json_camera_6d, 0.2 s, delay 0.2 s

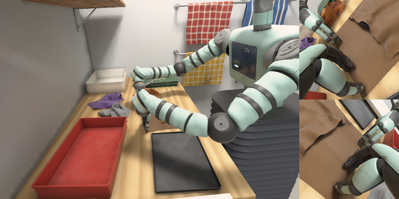R -30 54 966, 5 90 43, 12 42 -90, 32, tips 12 17 104, 18 61 105, 3 62 105. L -14 123 821, 5 90 43, 12 42 -90, 33, tips 13 -16 104, 18 -62 105, 3 -63 105. Base. Camera 1258, -5 -90 -43
{"right": {"position": [-0.030, 0.054, 0.966], "rotation": [0.991, -0.097, 0.092, 0.124, 0.417, -0.900], "gripper": 0.032, "thumb": [0.012, 0.017, 0.104], "index": [0.018, 0.061, 0.105], "middle": [0.003, 0.062, 0.105]}, "left": {"position": [-0.014, 0.123, 0.821], "rotation": [0.991, -0.097, 0.088, 0.121, 0.419, -0.900], "gripper": 0.033, "thumb": [0.013, -0.016, 0.104], "index": [0.018, -0.062, 0.105], "middle": [0.003, -0.063, 0.105]}, "base": [0.000, 0.000, 0.000]}

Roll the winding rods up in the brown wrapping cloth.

{"right": {"position": [-0.029, 0.057, 0.967], "rotation": [0.991, -0.096, 0.092, 0.124, 0.419, -0.900], "gripper": 0.032, "thumb": [0.013, 0.017, 0.105], "index": [0.018, 0.061, 0.106], "middle": [0.003, 0.061, 0.106]}, "left": {"position": [-0.013, 0.125, 0.823], "rotation": [0.991, -0.096, 0.089, 0.122, 0.419, -0.900], "gripper": 0.034, "thumb": [0.013, -0.016, 0.104], "index": [0.018, -0.062, 0.105], "middle": [0.004, -0.062, 0.105]}, "base": [0.000, 0.000, 0.000]}
